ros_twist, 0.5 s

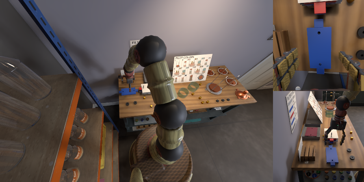R 627 32 119, 12 0 -99, -97 21 -12, 97. Base. Camera 45 169 924, 52 -19 -83, -34 -94 0

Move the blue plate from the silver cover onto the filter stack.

twist: {linear: {x: 0.021, y: 0.026, z: -0.098}, angular: {x: -0.02, y: 0.22, z: 0.00}}
gripper: {position: 0.100}
cmd_vel: {linear: {x: 0.000, y: 0.000}, angular: {z: 0.000}}
